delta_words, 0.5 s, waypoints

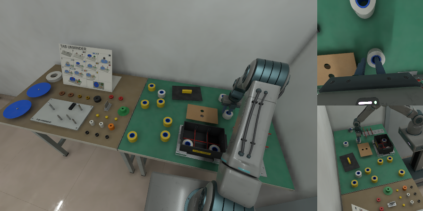R 433 725 566, -1 100 0, 97 1 -23, 27. Base. Camera 1570, 0 76 65, 100 0 0

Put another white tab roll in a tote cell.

R down 3 tipaway 0 close 2 B500500500
